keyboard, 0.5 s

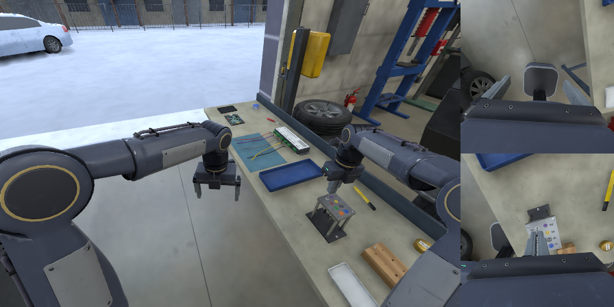R 360 503 436, 0 100 0, 99 0 15, 3. L -40 470 384, 0 100 0, 100 0 -9, 110. Base. Camera 686, 0 62 79, 100 0 0

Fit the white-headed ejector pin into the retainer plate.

R> f35 x3
